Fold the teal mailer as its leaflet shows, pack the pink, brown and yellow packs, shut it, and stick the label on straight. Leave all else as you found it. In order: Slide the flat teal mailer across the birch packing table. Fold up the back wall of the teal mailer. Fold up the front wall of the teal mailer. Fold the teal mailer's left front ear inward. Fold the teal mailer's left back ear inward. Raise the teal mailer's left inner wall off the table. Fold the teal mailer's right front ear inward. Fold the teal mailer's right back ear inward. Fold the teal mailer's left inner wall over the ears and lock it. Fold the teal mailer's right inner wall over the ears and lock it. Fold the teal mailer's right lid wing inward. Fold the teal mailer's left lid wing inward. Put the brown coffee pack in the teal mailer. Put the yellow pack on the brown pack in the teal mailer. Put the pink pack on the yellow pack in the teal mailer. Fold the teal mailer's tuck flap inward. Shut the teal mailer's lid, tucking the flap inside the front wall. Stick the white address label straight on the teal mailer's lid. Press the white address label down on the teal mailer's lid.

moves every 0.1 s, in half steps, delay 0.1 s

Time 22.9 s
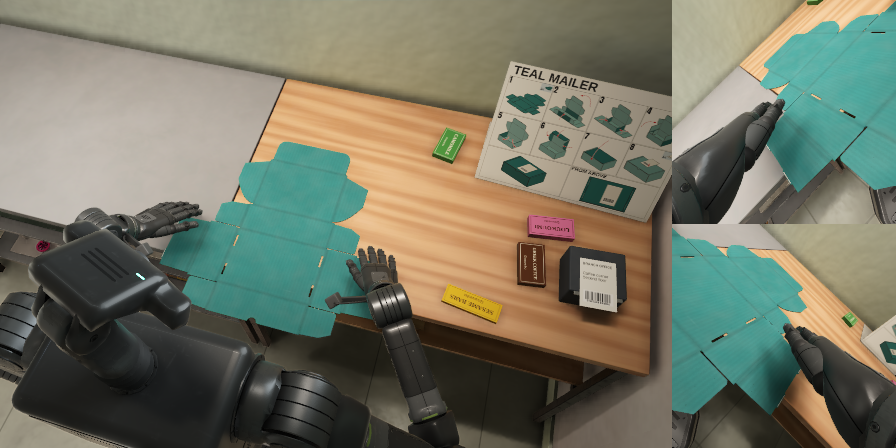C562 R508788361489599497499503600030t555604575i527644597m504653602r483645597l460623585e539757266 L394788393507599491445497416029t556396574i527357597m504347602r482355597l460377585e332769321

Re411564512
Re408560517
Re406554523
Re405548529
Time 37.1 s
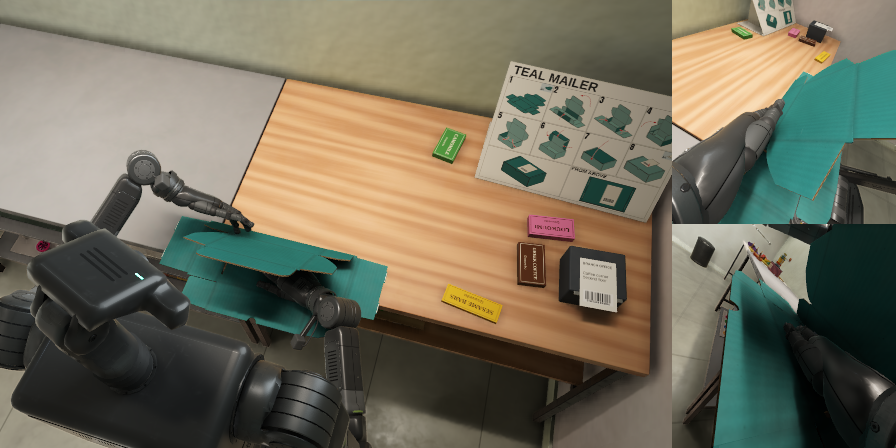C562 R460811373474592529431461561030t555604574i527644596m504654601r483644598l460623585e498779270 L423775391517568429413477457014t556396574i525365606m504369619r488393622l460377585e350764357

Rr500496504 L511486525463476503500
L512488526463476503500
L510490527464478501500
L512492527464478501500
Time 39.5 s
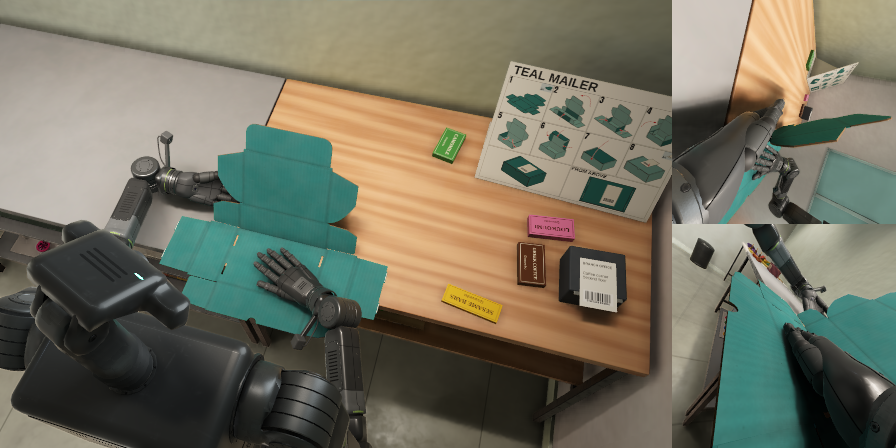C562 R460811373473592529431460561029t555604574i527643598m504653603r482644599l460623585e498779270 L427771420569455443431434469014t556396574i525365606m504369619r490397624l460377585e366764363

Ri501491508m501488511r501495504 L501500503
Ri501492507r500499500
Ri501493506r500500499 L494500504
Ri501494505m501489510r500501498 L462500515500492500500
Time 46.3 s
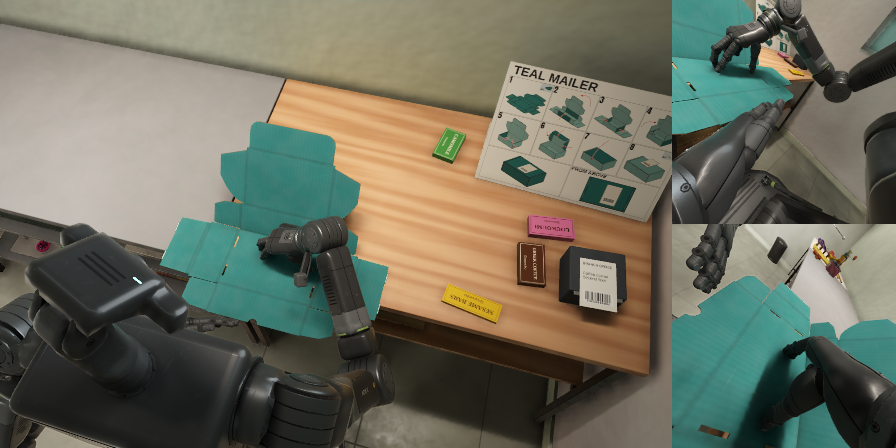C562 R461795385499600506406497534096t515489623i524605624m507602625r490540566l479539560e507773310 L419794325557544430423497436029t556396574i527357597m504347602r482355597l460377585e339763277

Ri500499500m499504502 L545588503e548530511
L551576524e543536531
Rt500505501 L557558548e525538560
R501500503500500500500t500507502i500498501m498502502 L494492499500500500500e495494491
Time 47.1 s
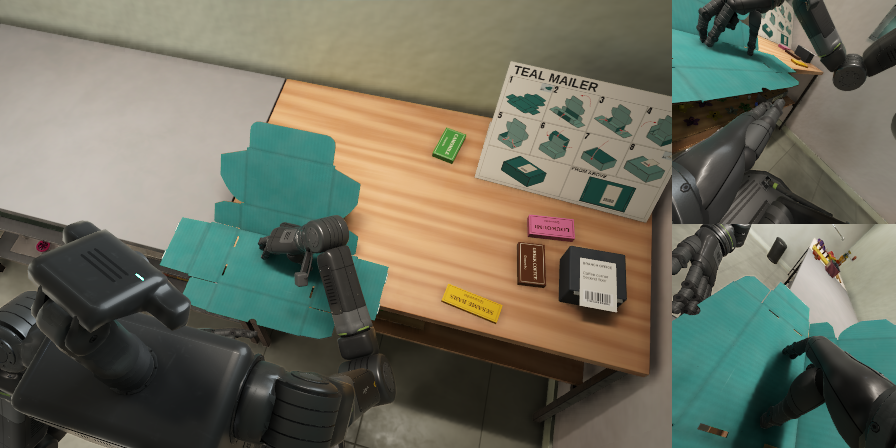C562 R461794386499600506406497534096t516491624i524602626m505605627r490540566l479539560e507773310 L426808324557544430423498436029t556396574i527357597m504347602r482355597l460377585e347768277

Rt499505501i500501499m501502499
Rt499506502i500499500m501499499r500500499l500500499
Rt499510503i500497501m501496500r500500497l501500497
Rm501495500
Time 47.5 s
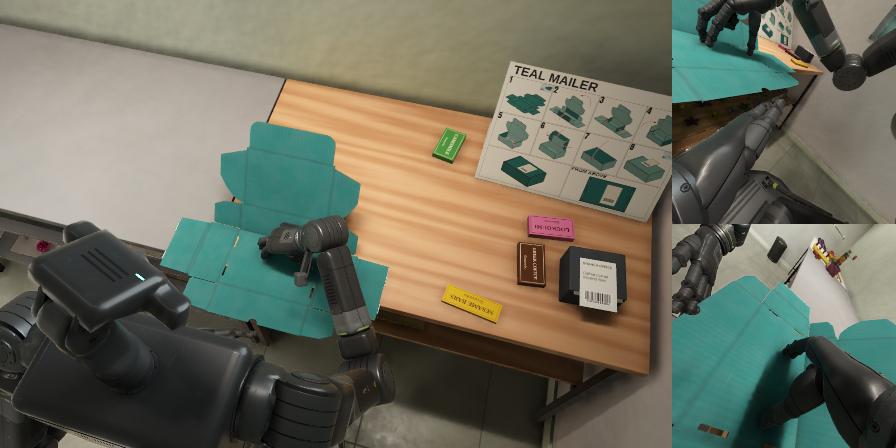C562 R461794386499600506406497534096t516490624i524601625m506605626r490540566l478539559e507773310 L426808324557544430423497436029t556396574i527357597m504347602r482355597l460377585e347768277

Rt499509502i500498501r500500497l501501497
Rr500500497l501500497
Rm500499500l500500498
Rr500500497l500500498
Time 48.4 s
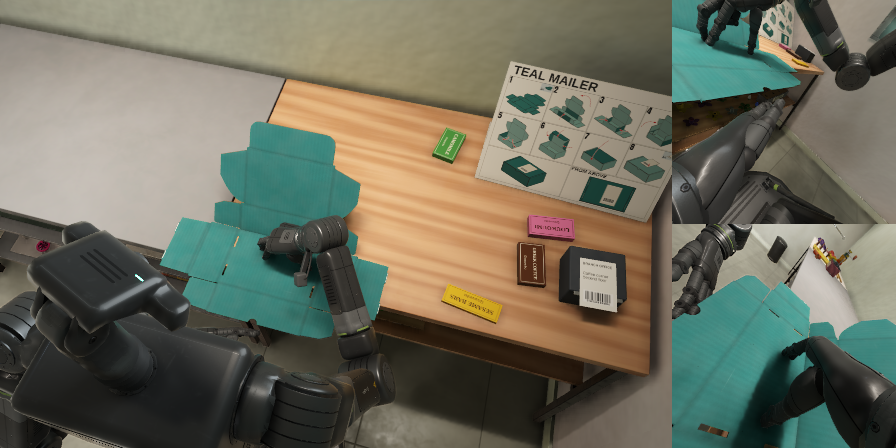C562 R461794386499600506406497534095t515491624i524599626m506602625r490540558l479540553e507773310 L428810326557544430423498436029t556396574i527357597m504347602r482355597l460377585e348769280

R502528501496498498500i500501500r500502499l500501500 L532518537
R503528499496500498500t499508502m500501501r500501500
Rt499507502r500501501l500500501 L502502505
hold
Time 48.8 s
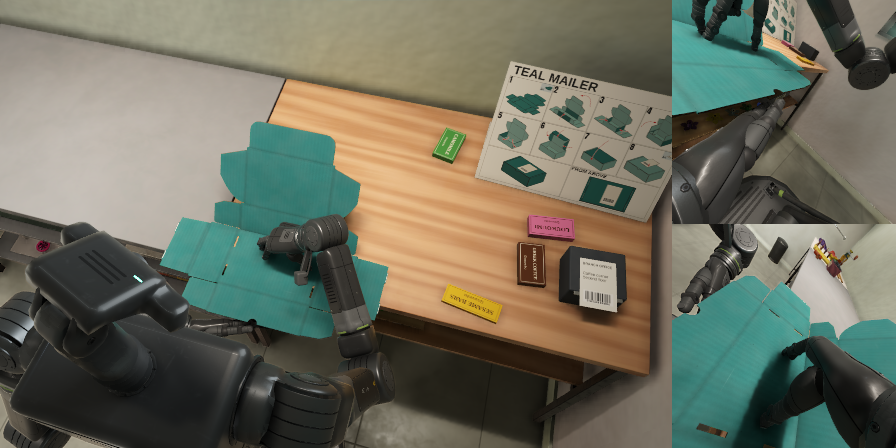C562 R461795386499600505406497533095t517491624i524599626m507601625r490542558l478541552e507772310 L434815332556545430423497437029t556396574i527357597m504347602r482355597l460377585e350773288

Rt499508502r500500501
hold
R503528499
L500500504
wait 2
L500500504
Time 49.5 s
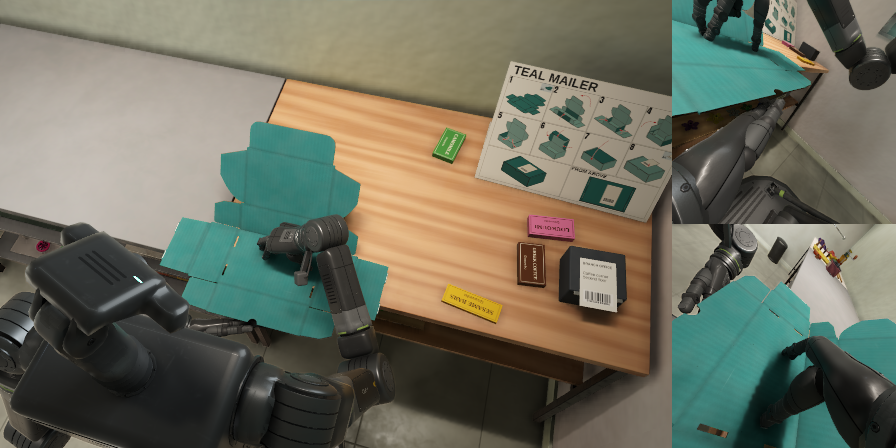C562 R461795386499600505406497534095t516491624i524599626m507601625r490542559l478541553e507773310 L434815332556545430423497436029t556396574i527357597m504347602r482355597l460377585e350774288

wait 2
L500474500504500502500
L498450499508500502500
L497436501512502503500
L497436503515504507500
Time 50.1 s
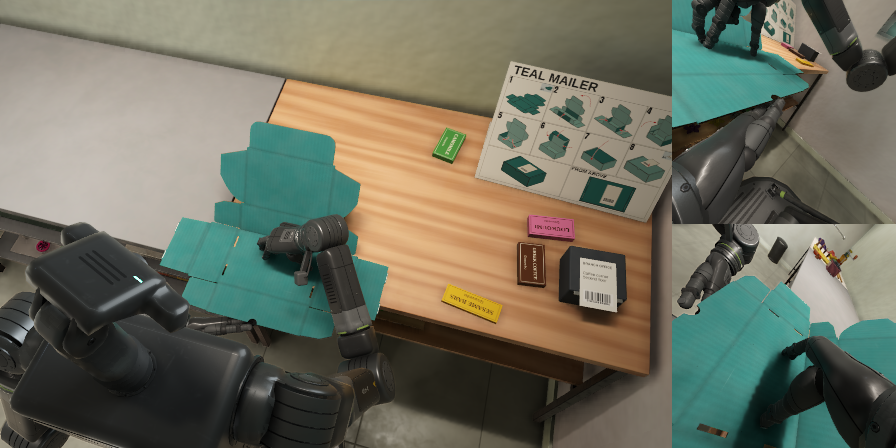C562 R461795386499600505406497534095t516491624i524599626m507601625r490542559l478541553e507773310 L434811332555547431423498436029t556396574i527357597m504347602r482355597l460377585e349773287

L500434509518504508500
L501434516523504508500
L503438526526506510500i501499499
L505442533530508512500e498510528
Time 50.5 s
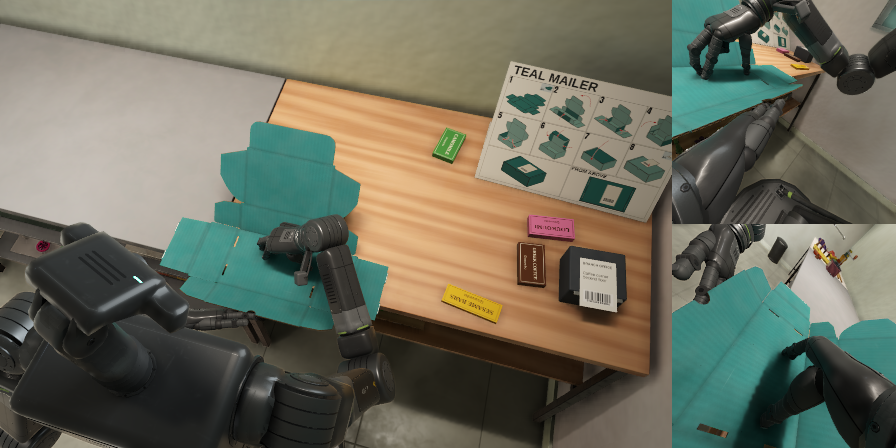C562 R461795386499600505406497534095t516491624i524599626m507601625r490542559l478541553e507773310 L433799333551557436421501438029t556396574i525358598m504347602r482355597l460377585e345771288

L503450541534508513500i501498498
L506456545534508513500m502498498
L506468549534510516500m502497497
L508476554534510518500m502497497r501497497
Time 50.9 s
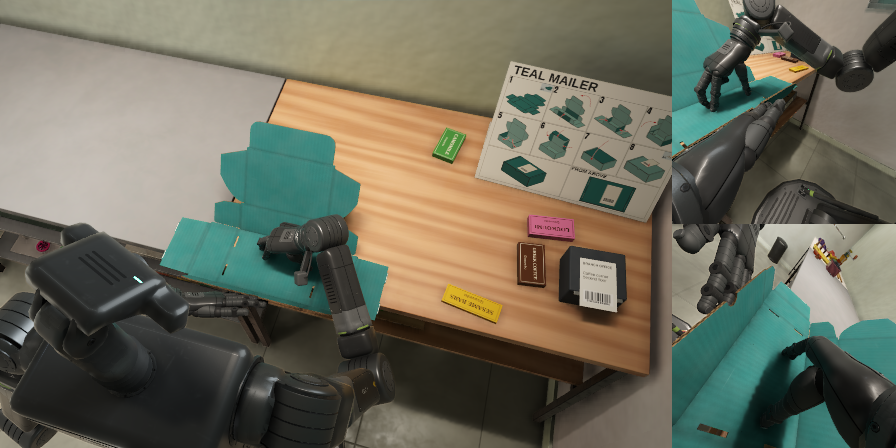C562 R461795386499600505406497534095t516491624i524599626m507601625r490542559l478541553e507773310 L433791339542573446418505443029t556396574i527356597m504349604r482358601l460377585e345773295

L509488561534510518500m500499499l500497497
L510498564529508518500r500496496
L511512567526506516500m499501501r499496495l498495494
L510520560522506515500r499497496l497495495
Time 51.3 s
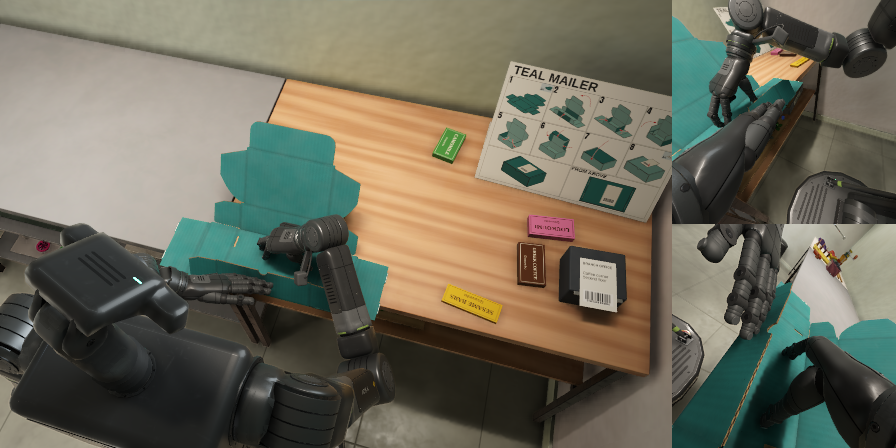C562 R461795386499600505406497534095t516491624i524599626m507601625r490542559l478541553e507773310 L434788349529587460413506450030t556396574i527356597m505346601r483356599l462380589e347776308

L498514528521512507500r499499499l497496495
L485504495522516499500r499500500l496496495e473492487
L479502475522520495500l495498496e459484465
L477508465519518491500l496498496
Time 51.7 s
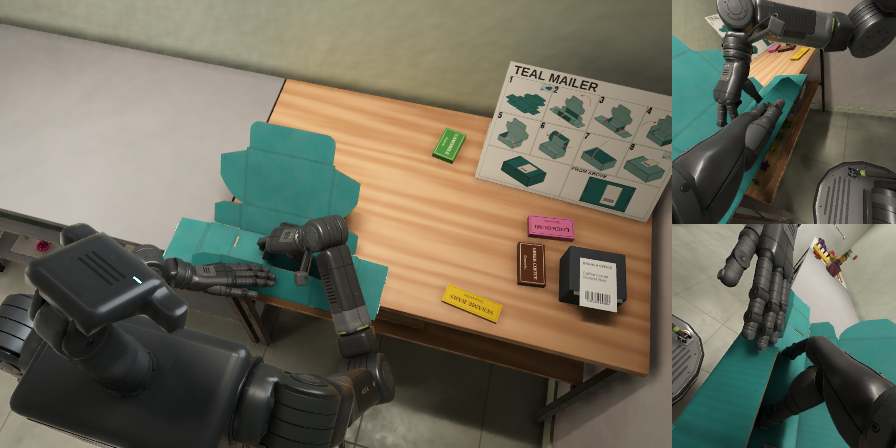C562 R461795386499600505406497534095t516491624i524599626m507601625r490542559l478541553e507773310 L434790355522593472410509458030t556396574i527356597m504347602r483354596l462377585e347776313

L479516464518516491500
L479528464514514489500
L485536471513514491500l498498496
L487542476512512492500
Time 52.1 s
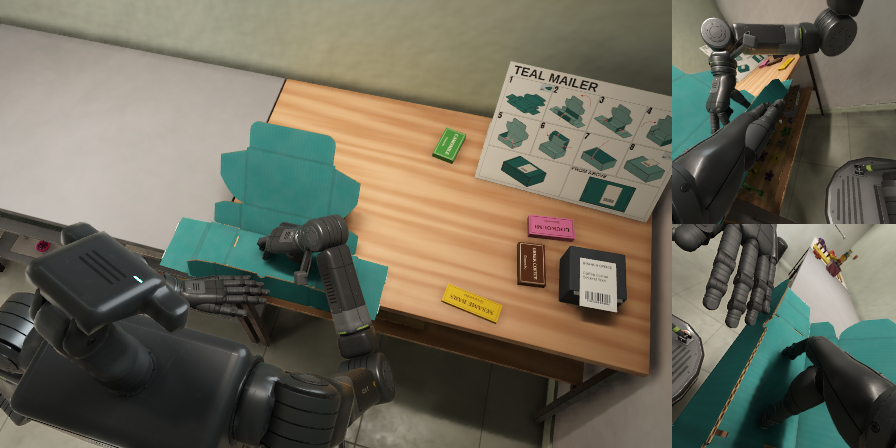C562 R461795386499600505406497534095t516491624i524599626m507601625r490542559l478541553e507773310 L429792348526595482407520470030t556396574i527356597m504347602r483355597l459377585e337772304

L491546482512512492500
L493546486511510494500l499498496
L496532494l500499498
L498512499503502499500r500500501l501500500
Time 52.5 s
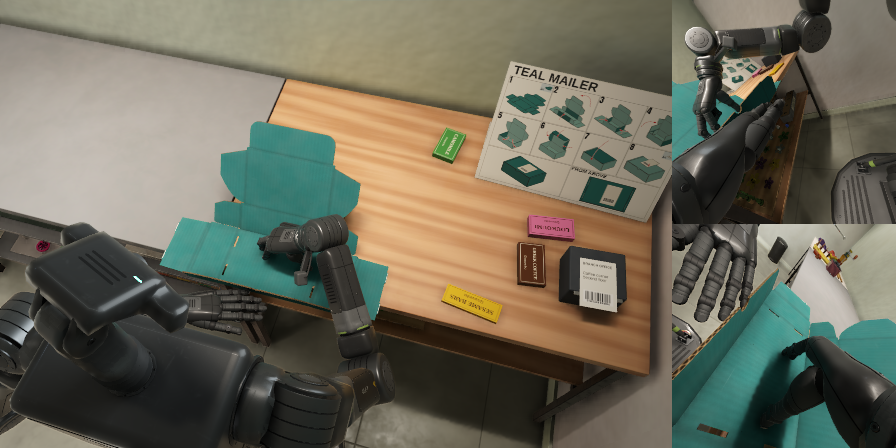C562 R461795386499600505406497534095t516491624i524599626m507601625r490542559l478541553e507773310 L427801344530595488406527479030t556396574i527356597m504347602r483355597l458377585e331767299

hold
L501500503l501500500
Ll501500500
hold
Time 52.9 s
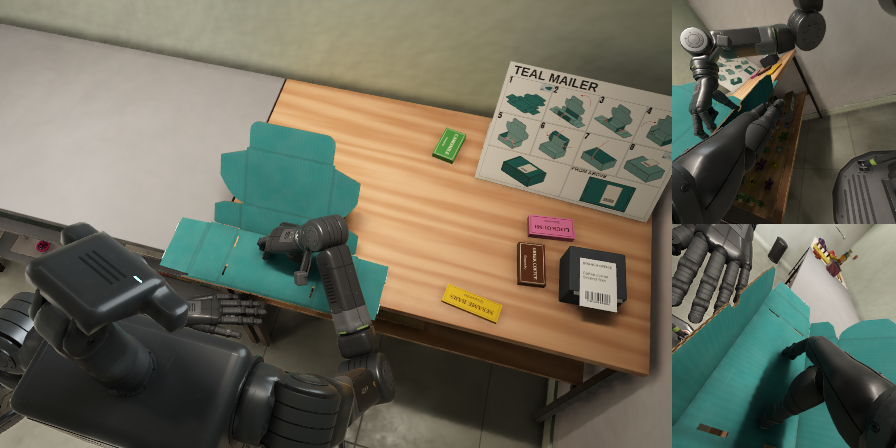C562 R461795386499600505406497534095t516491624i524599626m507601625r490542559l478541553e507773310 L427803343530595489406528481030t556396574i527356597m504347602r483355598l460379587e330766299

Ll500500499
L503500503l500500499
Ll500500499
Ll499497497
Ll499496495
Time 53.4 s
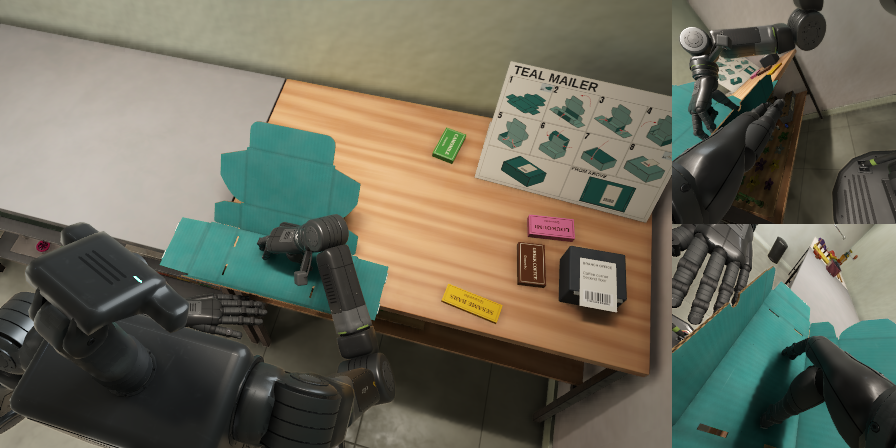C562 R461795386499600505406497534095t516491624i524599626m507601625r490542559l478541553e507773310 L427803344530595489406528481030t556396574i527356597m504347602r483355598l461382591e330766299

Ll499496495
hold
L481490502502500496500e479484488
L446472503508500493500e440450481
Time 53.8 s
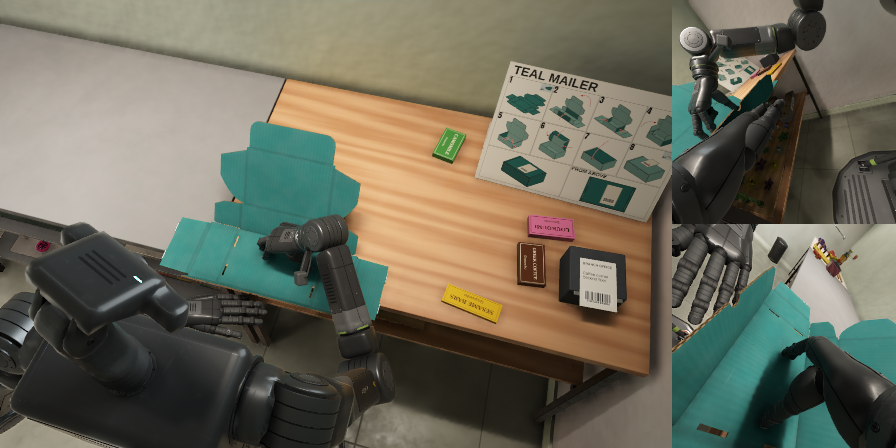C562 R461795386499600505406497534095t516491624i524599626m507601625r490542559l478541553e507773310 L427803344530595489406528481030t556396574i527356597m504347602r483355598l461380589e330767299

L415456507511500490500e405416480
L403450510514500489500e394394486
L402450516515498487500e404384489
L404450522515498487500e421386481
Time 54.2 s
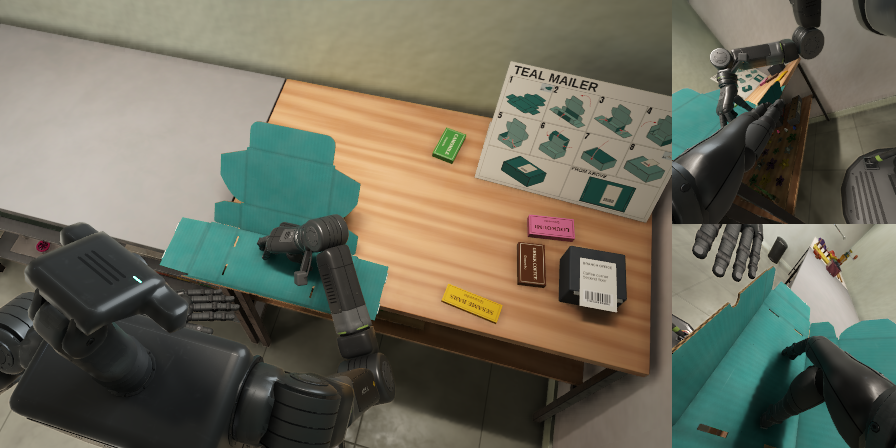C562 R461795386499600505406497534095t516491624i524599626m507601625r490542559l478541553e507772310 L412795345537593497408536483030t556396574i527356597m504347602r483355598l461380589e316754296

L405450529514498489500e448402465
L407450530514500489500e479430446
L425460525511500490500e498460442
L458478514
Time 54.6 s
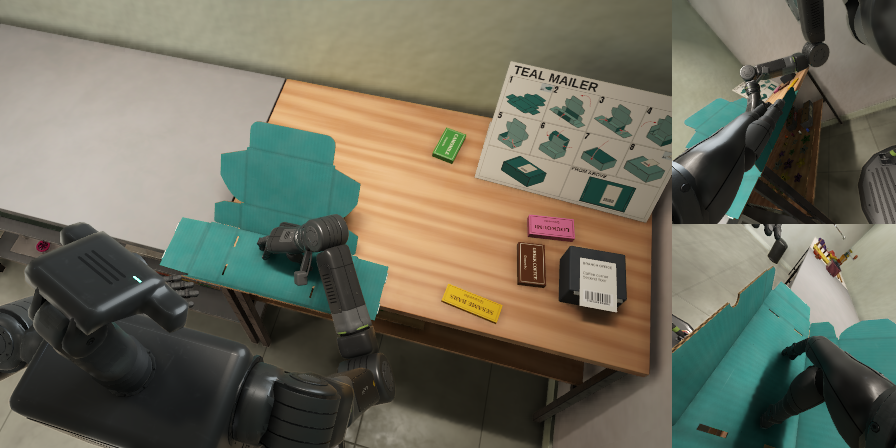C562 R461795386499600505406497534095t516490624i524599626m507601625r490542559l478541553e507773310 L394785350544589506412545486030t556396574i527356597m504347602r483355598l461380589e305735290

hold
hold
L503500503
Lr500498497
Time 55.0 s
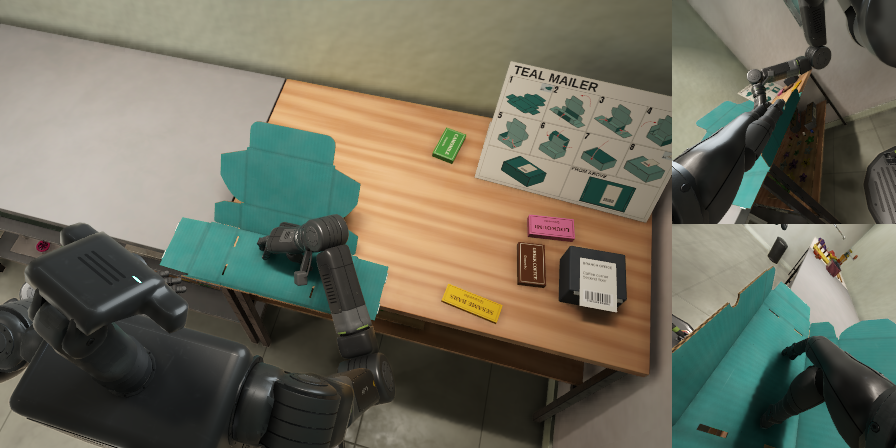C562 R461795386499600505406497534095t516490624i524599626m507601625r490542559l478541553e507773310 L390783351546589508413547487030t556396574i527356597m504347602r483355598l461380589e306733286

Lt510507504i499505506m500502502r500499498
Lt522532520i499512513m501512511r501523517l500505505
Lt515561538i498527522m502526518r504572519l506540517
Lt482585545i498528520m502534517r507599486l515573499
Lt441586531i498520512m501532511r506577450l517571466
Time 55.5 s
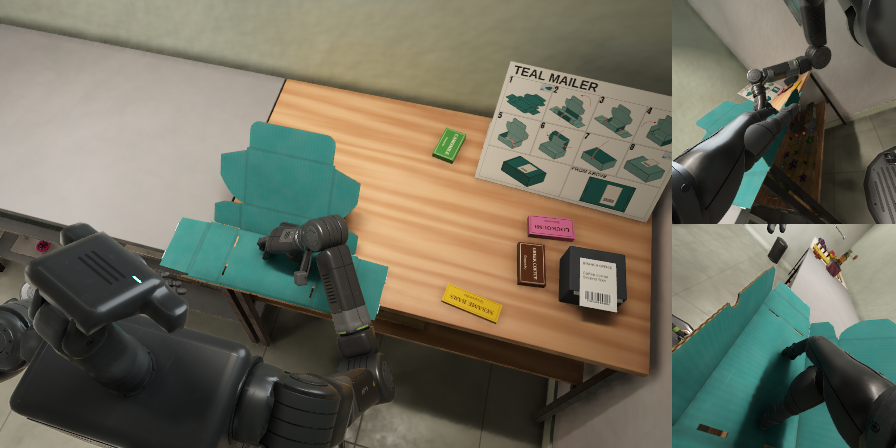C562 R461795386499600505406497534095t516490624i524599626m507601625r490542559l478541553e507773310 L390783351546589508412546487045t576424593i526369610m505359613r484384617l462390598e306733286

Lt444560513i499513506m500522506l505540457
Lt469528501r501505475l504510473
Lt488511497m500504501r500500493l504500493
L503500503t495498500i500503501m500504500l502499496
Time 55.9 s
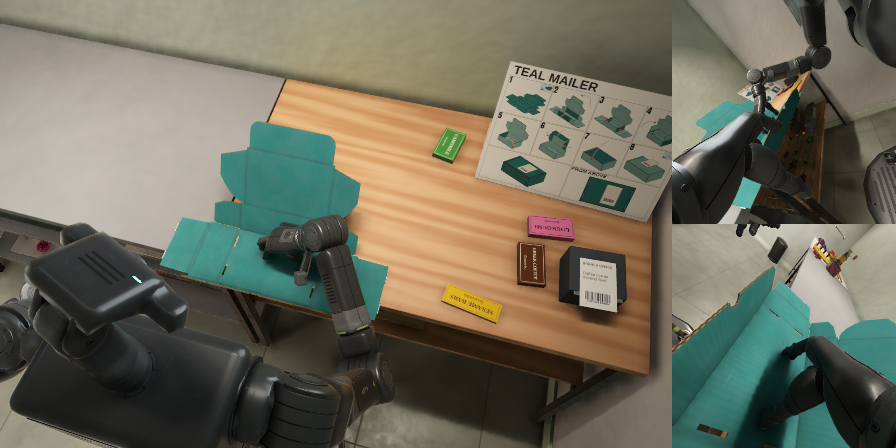C562 R461795386499600505406497534095t516490624i524599626m507601625r490542559l478541553e507773310 L390783350546589508412546487096t520508625i524394624m506393625r490460568l477461564e306733286

L504502506503500497500t496495500i500506501m500505500
L507502508506498496500i500505501m500505500
L509504509508498493500t499495500i500502500m500505500
L509504509508500493500t500495500i500498499m500505500
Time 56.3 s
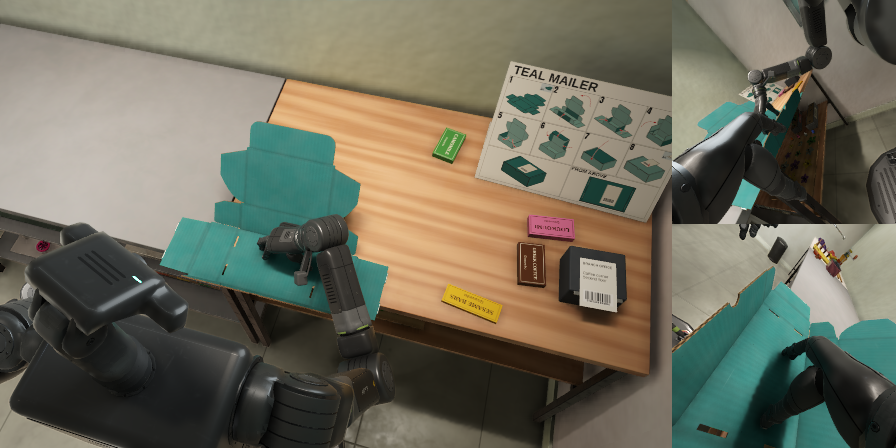C562 R461795386499600505406497534095t516490624i524599626m507601625r490542559l478541553e507773310 L391783351547588510413548487089t515505624i523403627m506398625r490460566l478461560e306734285

L509504509510500493500t500495500i500496498m500505500
L509504509510500493500t500495500i500494498m500505500
L509504509508498493500t500495500i501491498m500505500
L507504508508498493500t500495500m500505500
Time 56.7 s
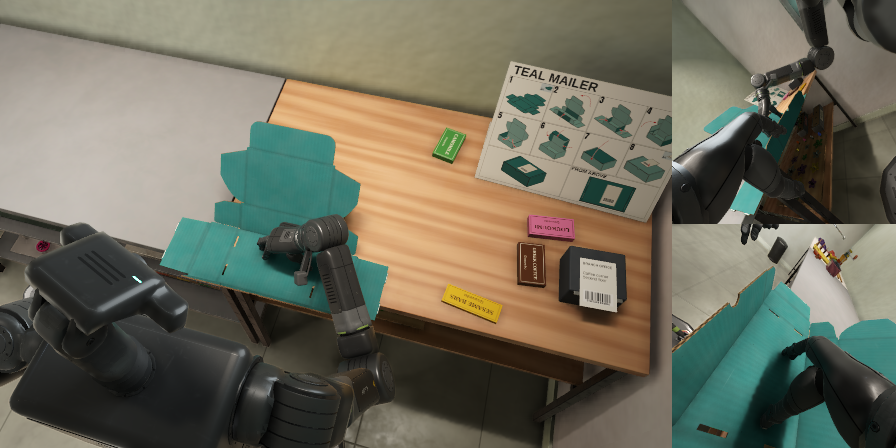C562 R461795386499600505406497534095t516490624i524599626m507601625r490542559l478541553e507773310 L392784352551585515416553490080t515499624i523405627m506404625r490460566l478461560e310738283

L509502509508500493500t500495500m500505500
L509504509508500493500t500495500i500496499m501505500
L509504509507500494500t500495500m501505500
L507504508507498494500t500496500m500505500
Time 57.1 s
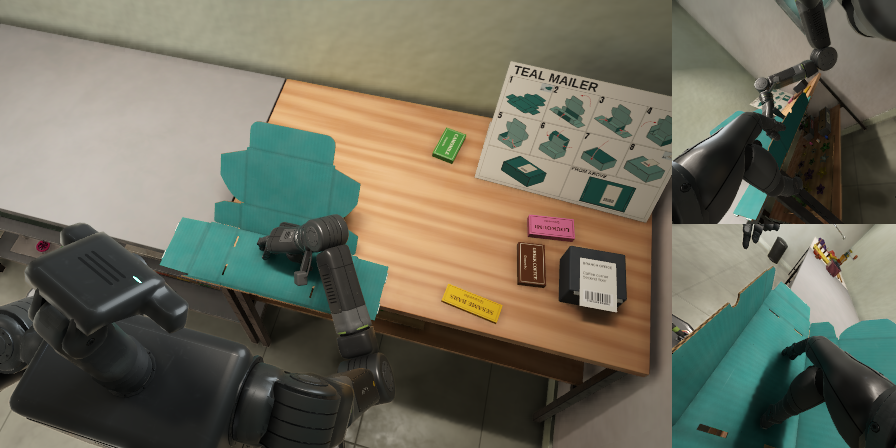C562 R461795386499600505406497534095t516490624i524599626m507601625r490542559l478541553e507773310 L394785354555581520419558493074t515493624i524398626m506410625r490460566l478461560e313742281

L507504508510498493500t500496500m500505500
L509504509508500493500t500496500m500505500
L509504509508500493500t500496500m500505500
L509504509508500493500m500505500
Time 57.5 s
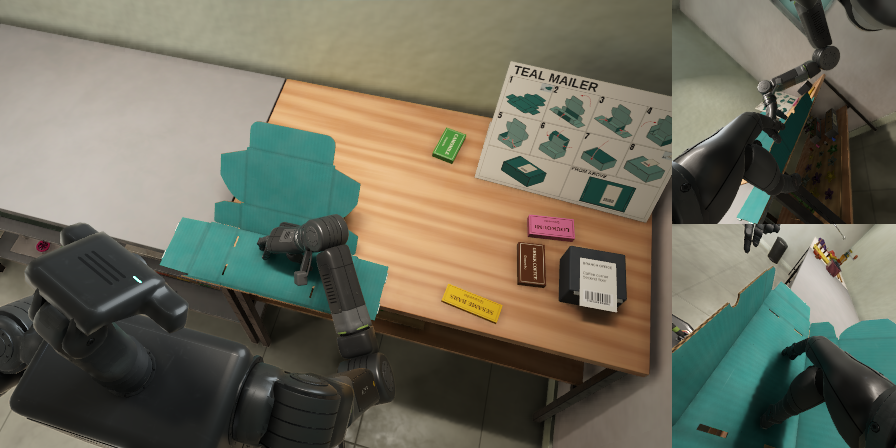C562 R461795386499600505406497534095t516490624i524599626m507601625r490542559l478541553e507773310 L395785355559577525421561495067t515488624i524396625m506416625r490460566l478461560e316745278

L509504509508498493500t500497500m500505500
L509504509508500493500m500505500
L509504509510500493500t500498500m500505500
L507504508509500495500t500498500m500505500
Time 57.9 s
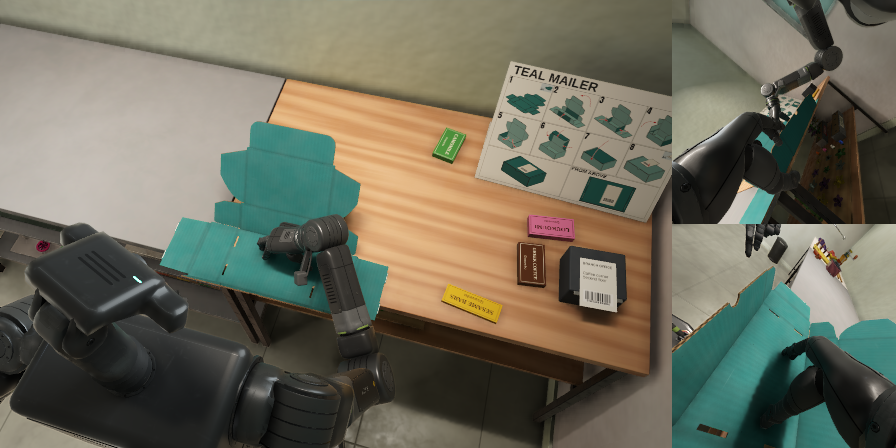C562 R461795386499600505406497534095t516490624i524599626m507601625r490542559l478541553e507773310 L397786356562573529424566498060t515485624i524396625m506423625r490460566l478461560e320749277

L507504508507498494500t500498500m500505500
L507504508508498493500t500498500m500505500
L509504509508498493500t500498500m500505500
L509504509508500493500t500498500m500505500
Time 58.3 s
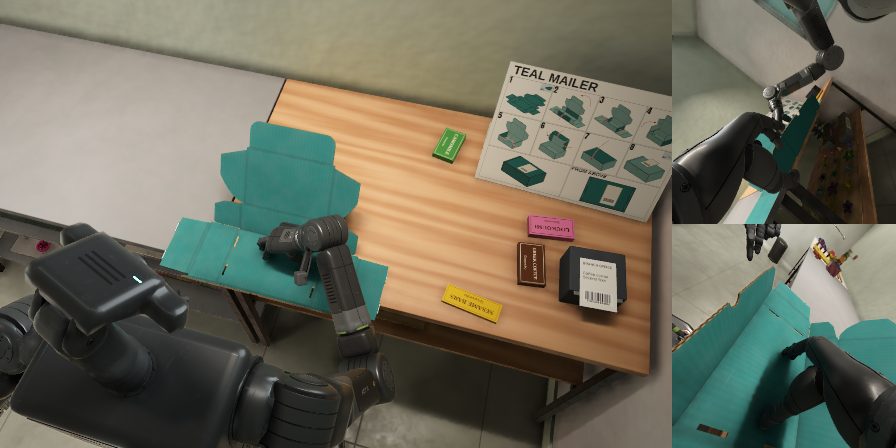C562 R461795386499600505406497534095t516490624i524599626m507601625r490542559l478541553e507773310 L398787357565568534427569502055t515483624i524396625m506429625r490460566l478461560e324752276

L509504509508500493500t500498500m500505500
L509506509508500493500t500498500m500505500
L508506510508500493500t500498500m500505500
L509504509508500493500t500498500m500505500
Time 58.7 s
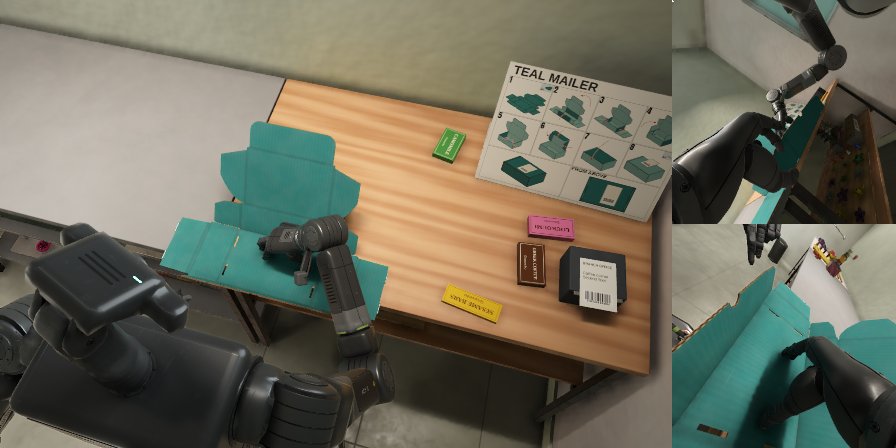C562 R461795386499600505406497534095t516490624i524599626m507601625r490542559l478541553e507773310 L400787359568563538431572506050t515481624i524396625m506435625r490460566l478461560e328755276

L507504510507498494500t500497500m500505500
L509504509509498495500m500505500
L509504509510500493500t500497500m500506500e513510500
L507504508508500493500t500497500m500506500
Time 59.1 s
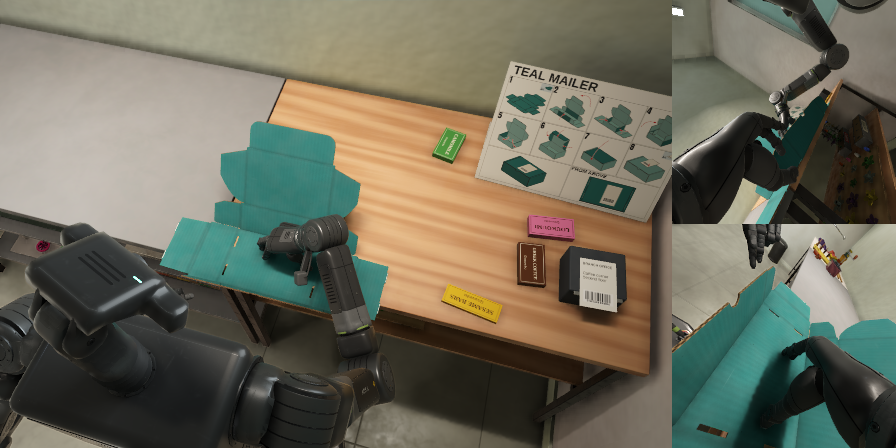C562 R461795386499600505406497534095t516491624i524599626m507601625r490542559l478541553e507773310 L401788360571557541434575509044t515478624i524396625m506441626r490460566l478461560e331758276

L506504507m500506500
Lt500497500m500505500
Lt499497500
Lt499497500
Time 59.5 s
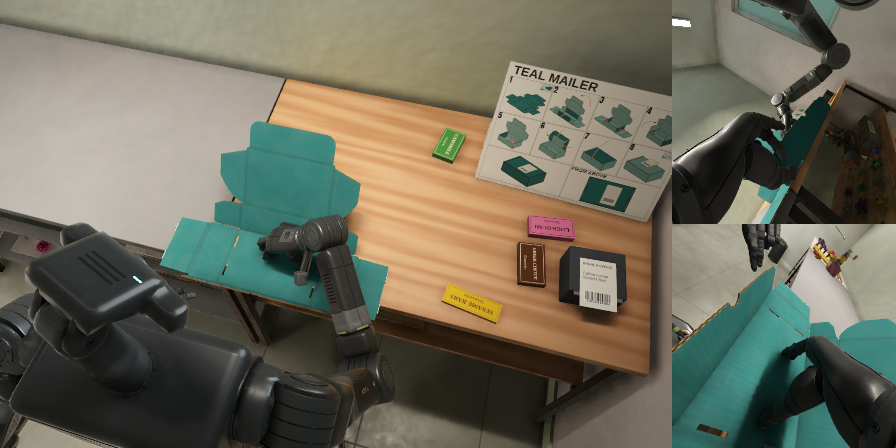C562 R461795386499600505406497534095t516491624i524599626m507601625r490542559l478541553e507773310 L402789361573553544437576512038t516475624i524396625m506448626r490460566l478461560e333760276

Lt500497500
Lt500496500
hold
Lt500497500
Lt500497500
Lt500497500
Lt500497500
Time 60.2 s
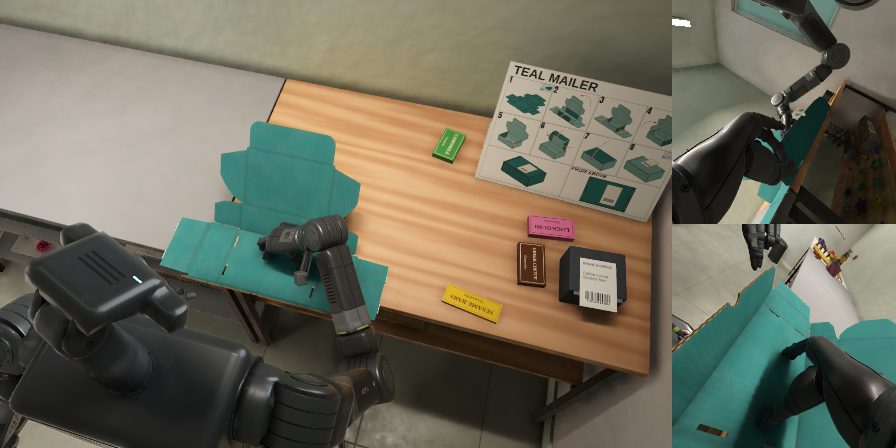C562 R461795386499600505406497534095t516491624i524599626m507601625r490542559l478541553e507773310 L402789361572554543436576512029t515467624i524396625m506450626r490460566l478461560e333760276

Lt500497500
Lt500497500
Lt500497500
Lt500497500
Lt500497500
Li498499500m499496500
Li498502501
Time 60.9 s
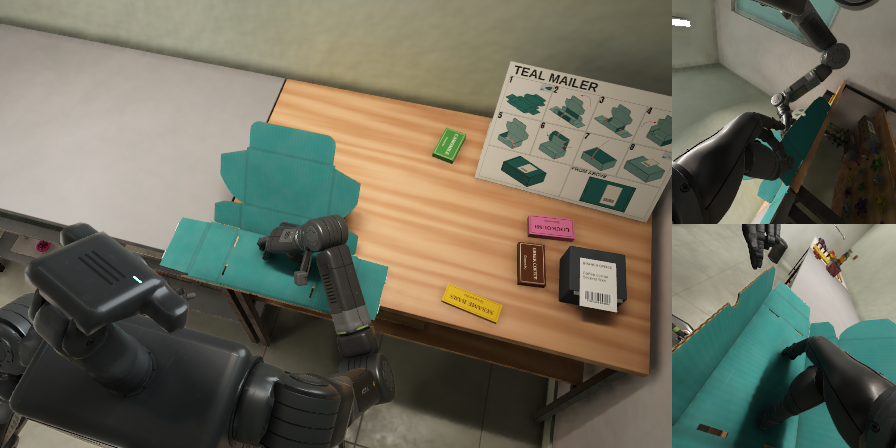C562 R461795386499600505406497534095t516491624i524599626m507601625r490542559l478541553e507773310 L402789361572554543436576512024t515462625i524396625m506450626r490460566l478461560e333760276

Li499513503m498496500
Li502513503
Li502514503
Li501514502
